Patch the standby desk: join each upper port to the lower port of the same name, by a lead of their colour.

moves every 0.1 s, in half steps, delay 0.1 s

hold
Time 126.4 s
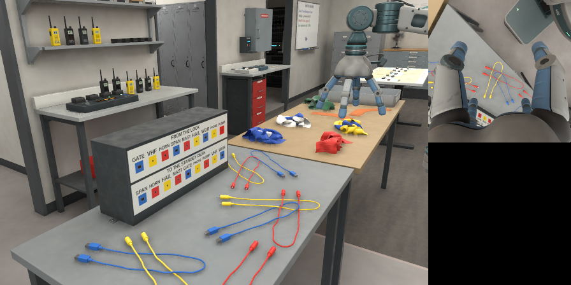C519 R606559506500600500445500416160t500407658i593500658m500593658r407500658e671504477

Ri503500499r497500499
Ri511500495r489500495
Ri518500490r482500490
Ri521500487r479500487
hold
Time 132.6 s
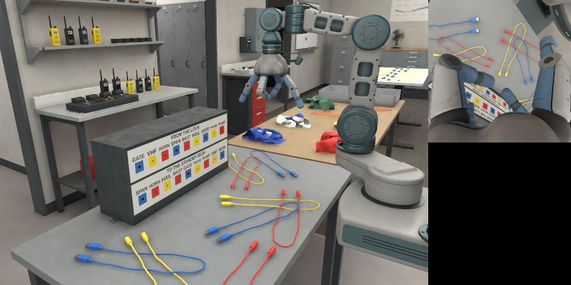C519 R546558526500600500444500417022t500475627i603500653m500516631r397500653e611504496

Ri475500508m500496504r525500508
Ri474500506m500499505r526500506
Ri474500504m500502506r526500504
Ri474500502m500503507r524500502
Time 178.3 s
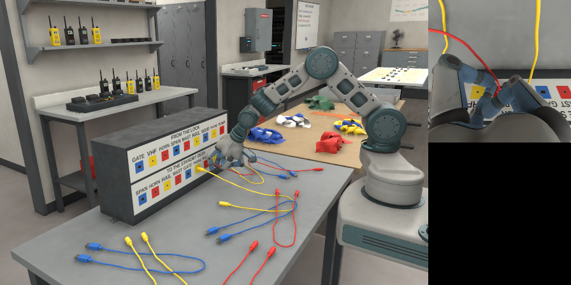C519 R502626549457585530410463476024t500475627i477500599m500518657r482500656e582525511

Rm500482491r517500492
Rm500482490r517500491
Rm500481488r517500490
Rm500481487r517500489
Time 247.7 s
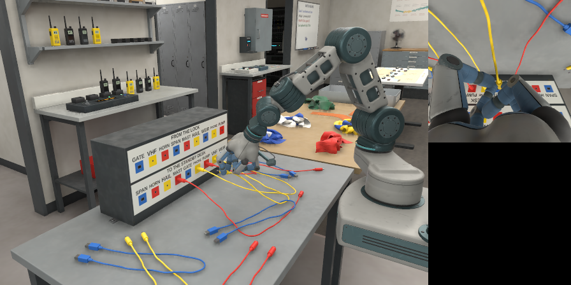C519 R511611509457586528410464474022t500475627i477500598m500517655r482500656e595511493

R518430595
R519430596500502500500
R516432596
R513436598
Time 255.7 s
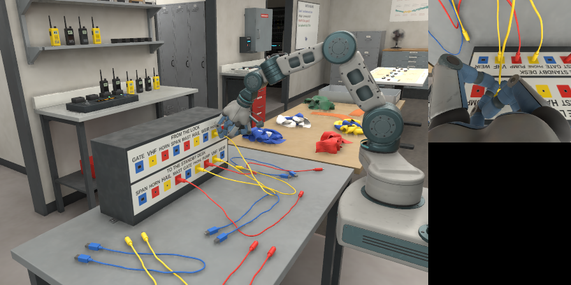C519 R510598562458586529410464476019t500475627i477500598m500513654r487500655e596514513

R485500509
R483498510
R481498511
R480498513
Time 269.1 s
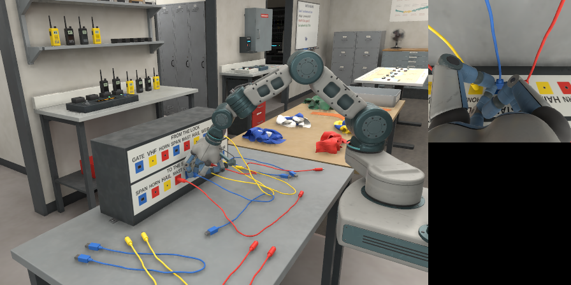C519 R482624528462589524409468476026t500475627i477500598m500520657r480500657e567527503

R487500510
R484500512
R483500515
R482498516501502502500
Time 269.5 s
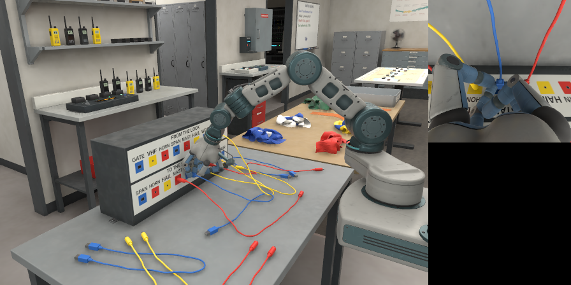C519 R481624529462590524409468475026t500475627i477500598m500521657r481500656e566528503

hold
R486498511
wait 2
R491496508
R494496506
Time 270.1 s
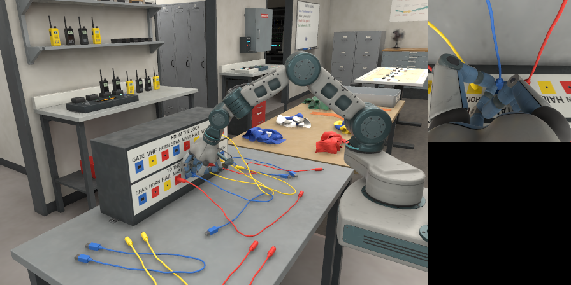C519 R481624529463590524408468476026t500475627i477500599m500520657r481500656e565528503

R498498504
R500498500
R503498498
R507498496
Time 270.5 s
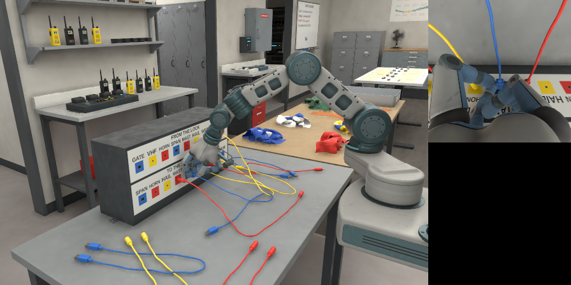C519 R481624529462589524409468476026t500475627i477500598m500521657r480500657e566528503

hold
hold
R505498497m500501499r499500498
Rm500511499r490500499
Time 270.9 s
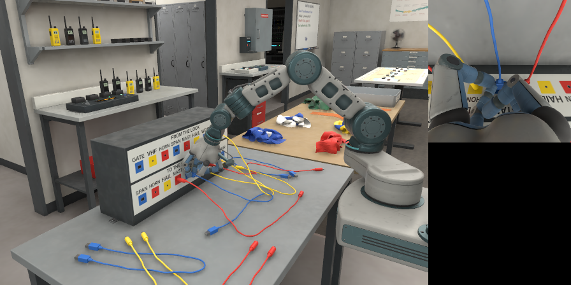C519 R481624529462589524409467476027t500475627i477500598m500521657r480500657e566527503

Rm500510498
Rm500510498r490500498
Rm500503500r495500500
Rm500499501r499500501
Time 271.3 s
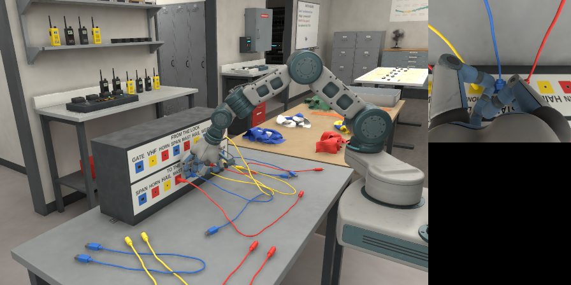C519 R482624528462589524409467476037t500475627i477500598m500531656r470500655e567527503

Rm500497502r502500502
Rm500497501
Rr502500501
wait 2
R503488489
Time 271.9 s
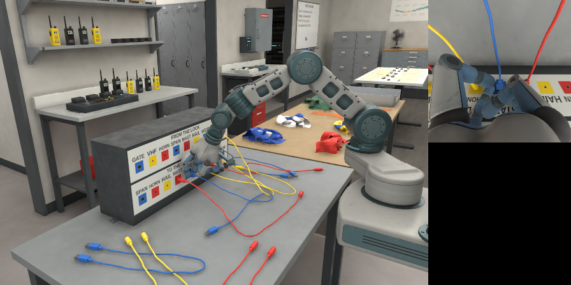C519 R482624528462589524409467476034t500475627i477500598m500529657r471500657e566527503

R501478471500502500500
R487474437503508501500
R469478407503514501500
R451486389503516501500
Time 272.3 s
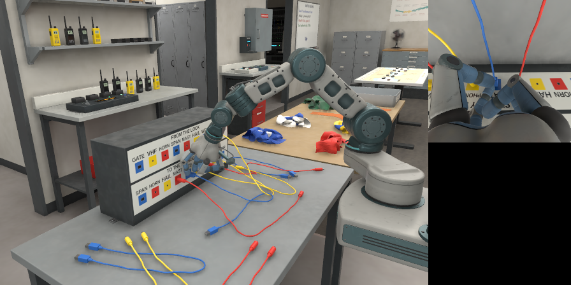C519 R481620522462589526408467478034t500475627i477500598m500529657r471500657e567525499

R445494391501518502500e446524430
R441502396501518502500
R439506397504516502500
R436508396504516502500
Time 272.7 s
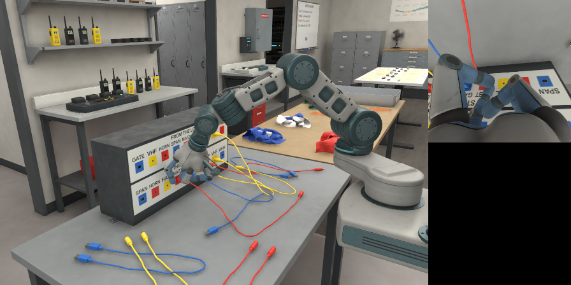C519 R470618499465588531406466490034t500475627i477500598m500529657r471500657e556529484

R439510397504516502500
R438510399504516502500
R437512398504516502500
R436516396504516502500
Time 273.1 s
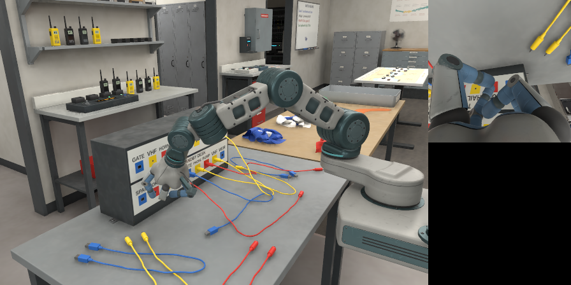C519 R457620477468587537406465500034t500475627i477500598m500529657r471500657e540538466

R438518399504516502500
R445522410502514503500
R455526422502512503500
R470526448
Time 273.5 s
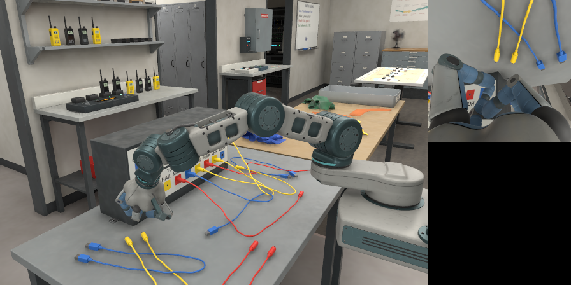C519 R444624456472586542407465511034t500475627i477500598m500529657r471500657e525550443

R483522473503502501500
R494512494501502502500
hold
hold
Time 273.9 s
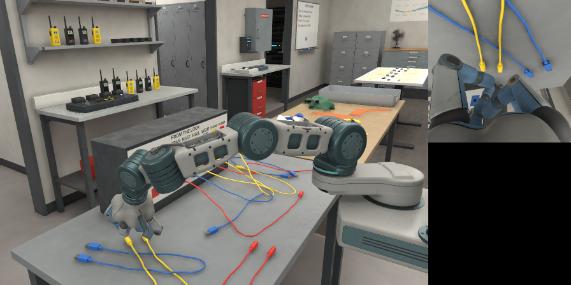C519 R439629449473586544408464515034t500475627i477500598m500529657r471500657e520558432

R498498501
hold
hold
hold
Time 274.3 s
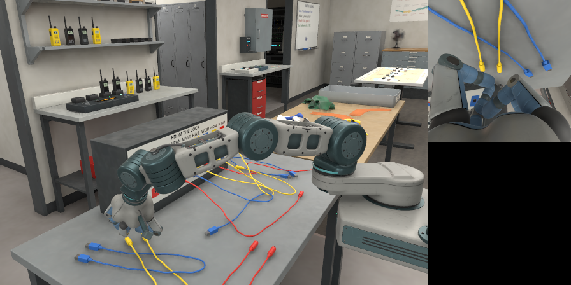C519 R439629449473586544408463515034t500475627i477500598m500529657r471500657e520558432

R500508500
R500518500
R498532501
R498540501
R498540501
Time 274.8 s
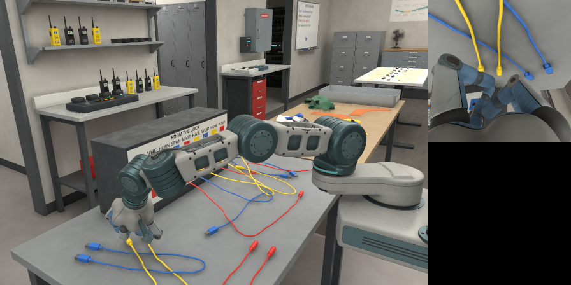C519 R439633449473586544408463515034t500475627i477500598m500529657r471500657e520560433

R498532501500498500500
R500524500
R500518500
R500512500
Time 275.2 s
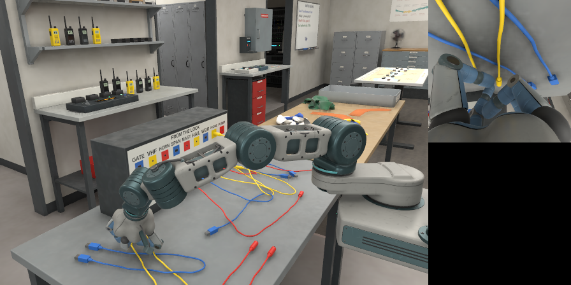C519 R439640449473586544408464514034t500475627i477500599m500529657r471500657e519564433

R500506500e499514503
Re502506503
hold
hold
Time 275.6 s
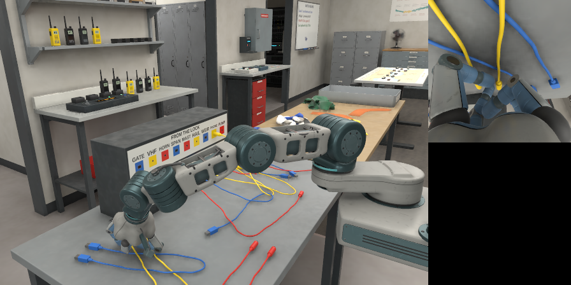C519 R439642449473586544408464514034t500475627i477500598m500529657r471500657e519566433

hold
Rm500489500r511500500
Rm500483496r517500496
Rm500483495r517500495
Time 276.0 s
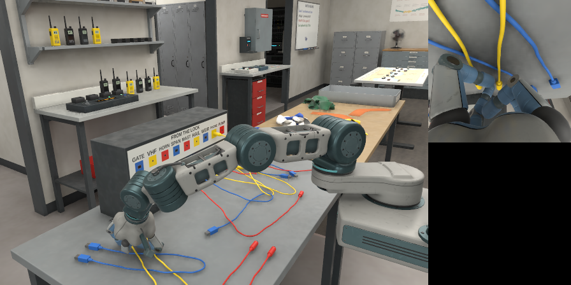C519 R439642449473586544408464514033t500475627i477500599m500527657r473500657e520566433

Rm500481491r519500491
Rm500479488r521500488
hold
hold
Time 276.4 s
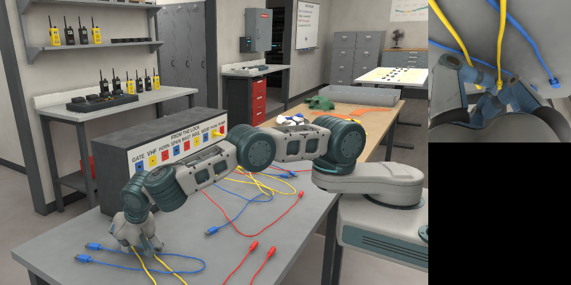C519 R439641449473586544408463514024t500475627i477500598m500518656r482500656e520566433

hold
hold
R501486502
R507468507500498500500
R523442526500494500500e523426542
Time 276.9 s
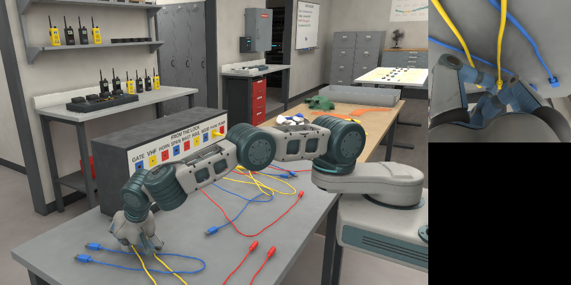C519 R439640449473586544408464513023t500475627i477500598m500518656r482500656e520565433

R541424548500490500500e542400568
R553426564497486499500e559394588
R561438568499482498500e570408591
R565446572499482498500
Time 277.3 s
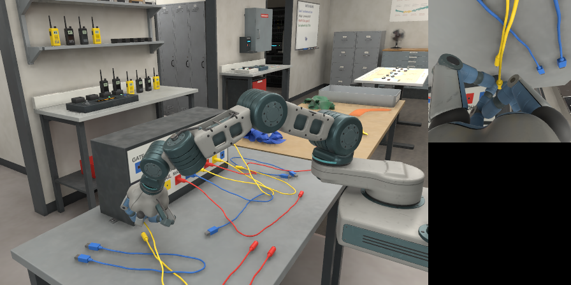C519 R448625459468586541407463505023t500475627i477500598m500518656r482500656e528547446

R568450573499482498500
R568454576499480498500
R566458577499480498500
R563460581499480498500
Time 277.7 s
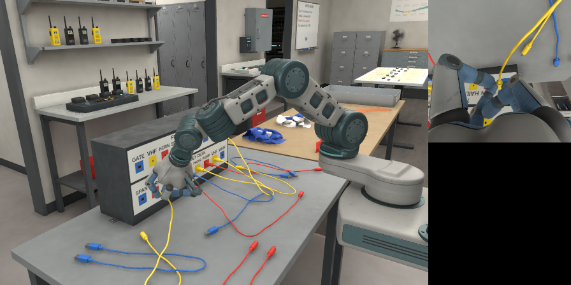C519 R462615475463586536407463492023t500475627i477500598m500518656r482500656e545530465

R560462583499482498500
R549468580500484500500
R536476570500486500500
R514486550499490498500
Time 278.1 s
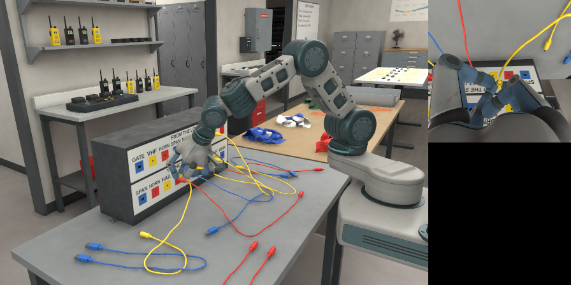C519 R474608492458585531409463479023t500475627i477500598m500518656r482500656e561519480

R498496532499494498500
R493500516
hold
hold
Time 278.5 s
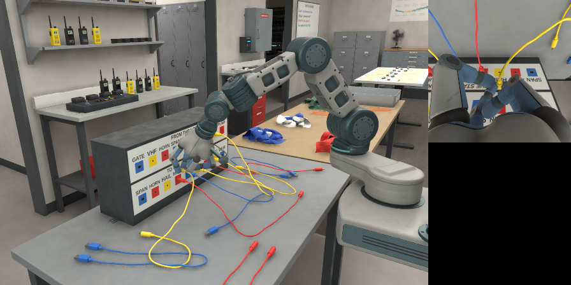C519 R474607498458586529410464476023t500475627i477500598m500518656r482500656e564517485

R500500500
hold
hold
hold
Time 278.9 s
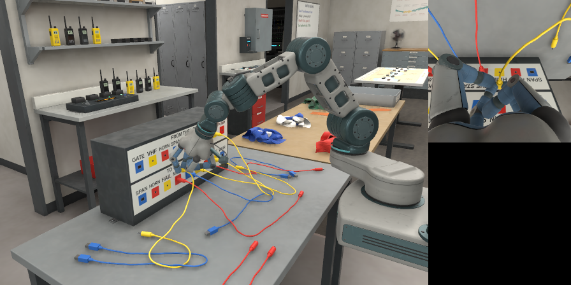C519 R474607498458586529410464476023t500475627i477500599m500518656r482500656e564517485

hold
hold
hold
hold
R498512501
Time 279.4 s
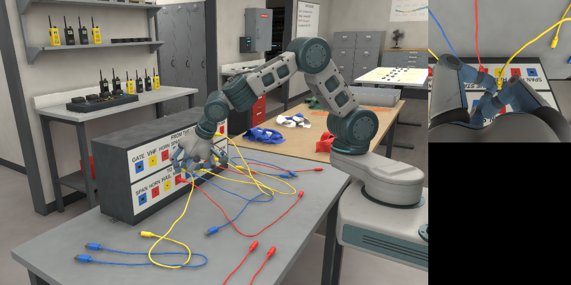C519 R474606498458586529410464476023t500475627i477500598m500518656r482500656e564517485

R498526501
R498548504501500502500
R496564505502500503500
R494564506e477530497
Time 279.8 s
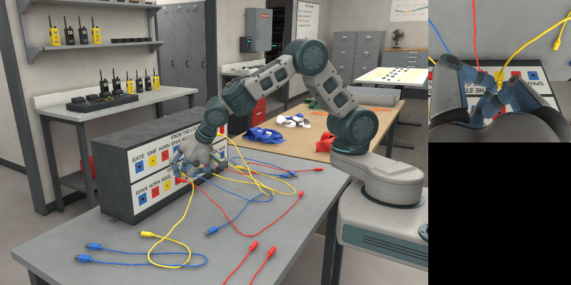C519 R474612498457586529410463476023t500475627i477500598m500518656r482500656e562519485

R491552505501500502500e481534500
R487532510501500502500e482522502
R482518513
R480510513
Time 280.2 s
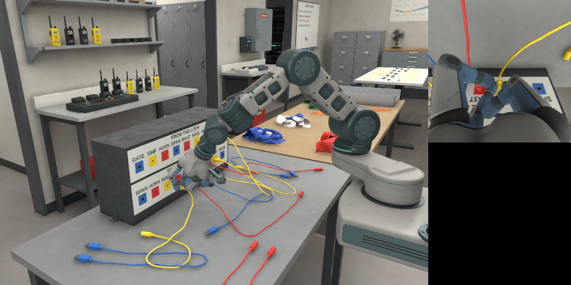C519 R472623500456585530411462476023t500475627i477500598m500518656r482500656e557525485

R481502511
R486498511
R487498510
hold
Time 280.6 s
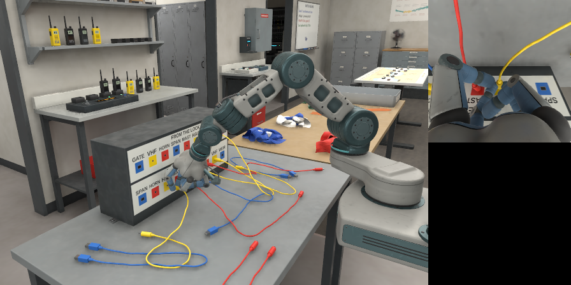C519 R468624503456585530411462476023t500475627i477500599m500518656r482500656e554527486

hold
R500500500501500502500
hold
hold
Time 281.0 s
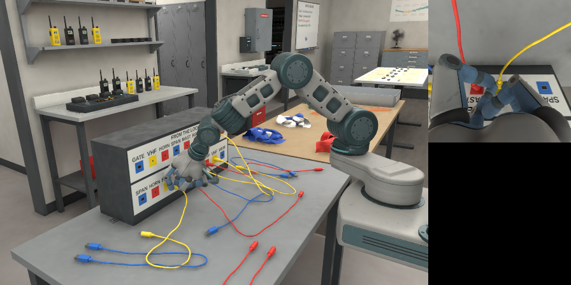C519 R467624503456584530411462475023t500475627i477500598m500518656r482500656e553528486

hold
R496498505
R493498507
R489500509
R488500512500500500500
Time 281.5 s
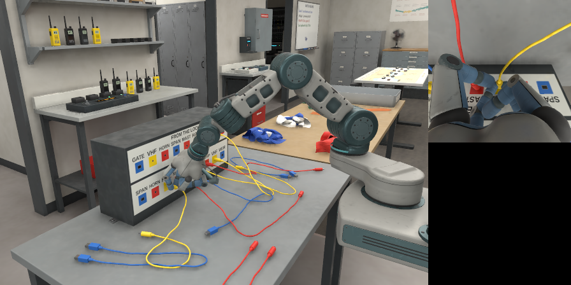C519 R466624503456584530411462475023t500475627i477500598m500518656r482500656e553528486

R488500512
R488500512
R490500511
hold
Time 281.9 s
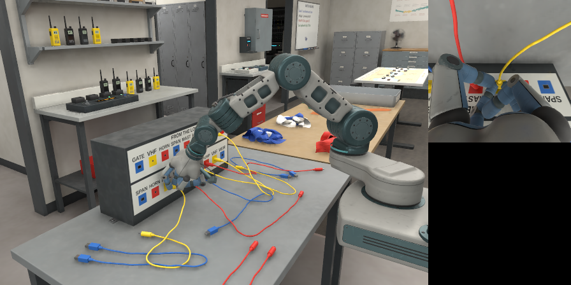C519 R465624504456585530411462475023t500475627i477500598m500517655r482500656e552529487

R495500508
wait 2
R494500509
hold
R497500507
R499500503
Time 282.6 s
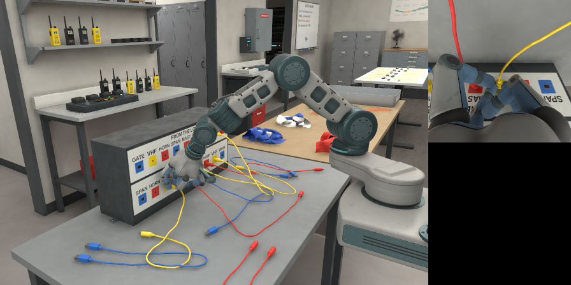C519 R465624505456585530411462475023t500475627i477500598m500517655r483500655e552529487

R504500500
R508500498
hold
hold
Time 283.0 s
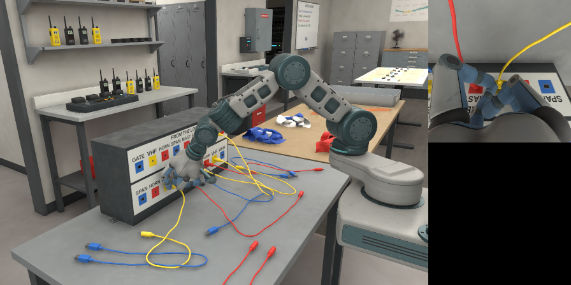C519 R465624505455584530411462475023t500475627i477500598m500518656r482500656e552528487

Rm500501498r499500498
Rm500510499r490500499
hold
Rm500510498r490500498
Rm500508500r493500501
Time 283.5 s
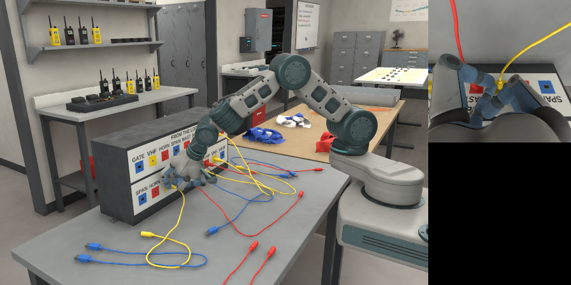C519 R466624505456584530411462475030t500475627i477500598m500524655r476500655e552528486

R499500498m500503502r497500502
Rm500500503r500500503
Rm500498503r502500502
hold
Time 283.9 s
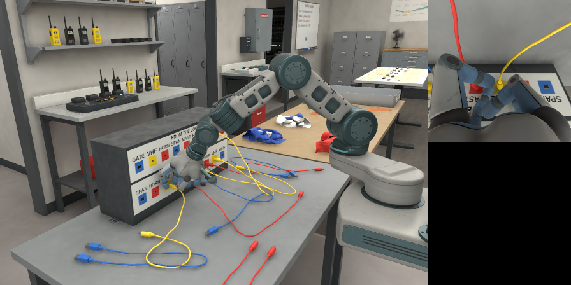C519 R466624504456584530411462475036t500475627i477500598m500530656r470500656e552528486

hold
R503488489m500499500
R500478474500496500500
R483472442500492500500
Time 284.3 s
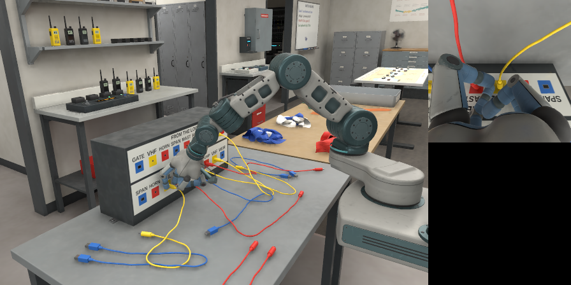C519 R466624504456584530411462475034t500475627i477500598m500529658r472500657e553528486

R462476418499488498500
R443486403499486498500
R437494405499486498500
R435500409500486500500
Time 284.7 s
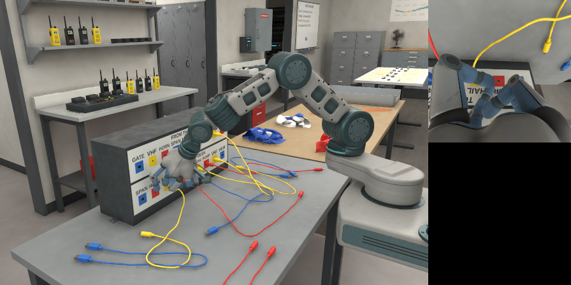C519 R458619488454585526413462468034t500475627i477500598m500529657r472500657e549528479

R433502410500484500500e452536452
R431506411500484500500e452542452
R431508413500486500500e450544449
R431508413500486500500e448546445
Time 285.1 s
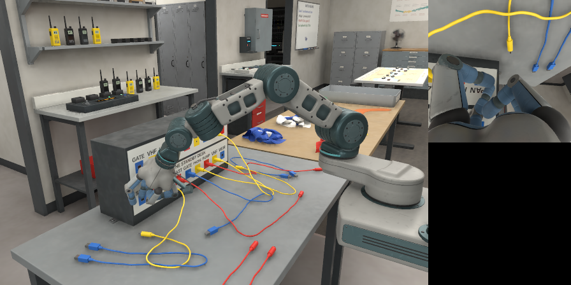C519 R444619468452585521417463459034t500475627i477500599m500529657r472500657e539535468

R430510412500484500500
R431514413500484500500
R433516414498486501500
R439520423499488503500
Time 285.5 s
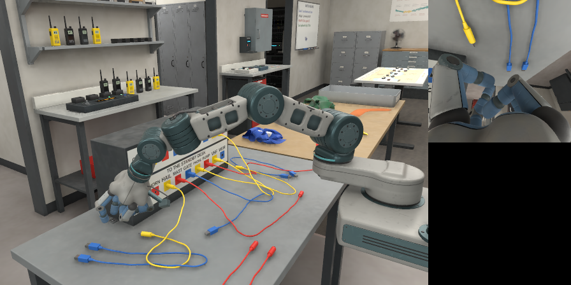C519 R429622449451586515421464450034t500475627i477500598m500529657r472500657e527546455

R447524436501488502500
R465524458
R483522480498496501500
R495512496
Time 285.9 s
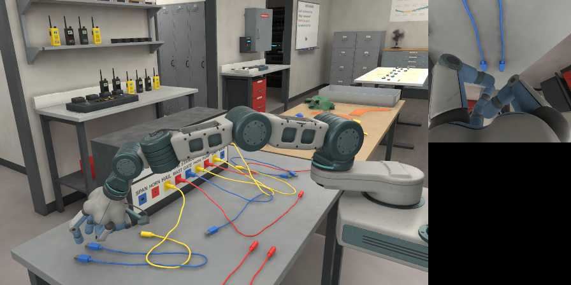C519 R418627435451586511425465444034t500475627i477500598m500529657r472500657e519558443

R498504501
hold
hold
hold
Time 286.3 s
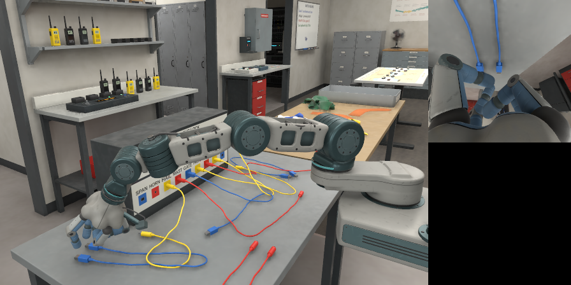C519 R417628434450586510426464444034t500475627i477500598m500529657r472500657e518559443

hold
hold
R500508500501502502500
R498518501
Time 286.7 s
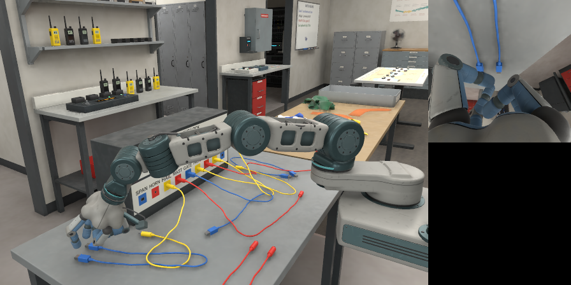C519 R417628434450586510426463444034t500475627i477500598m500529657r472500657e518559443

R498532501500504500500
R498540501500506500500
R500540500
R500532500500502500500
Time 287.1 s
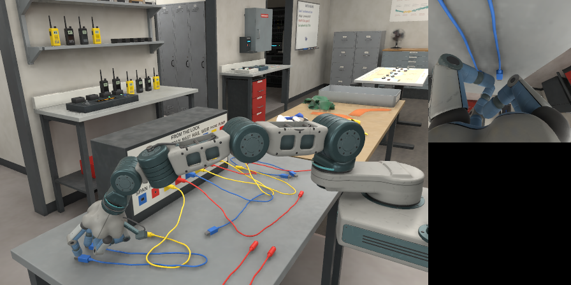C519 R417636434450586512424464446034t500475627i477500599m500529657r472500657e517563442

R498524501500502500500
R500520500
R500512500
hold
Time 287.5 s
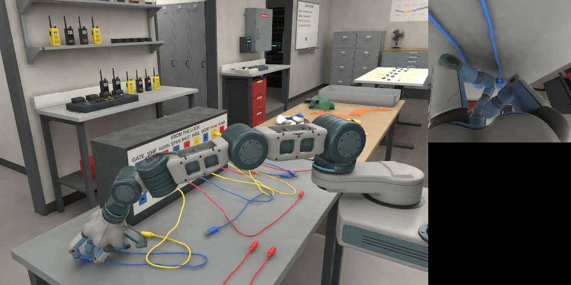C519 R417641434450586513424464447034t500475627i477500599m500529657r472500657e517567441

R500502500
hold
hold
R500498500
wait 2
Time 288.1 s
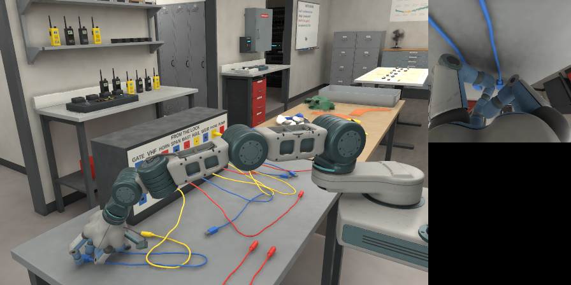C519 R417641434450586513424464447034t500475627i477500598m500529657r472500657e517568441

Rm500490501r510500501
Rm500483495r516500496
Rm500482494r517500495
Rm500479490r521500490
Rm500478488r522500488
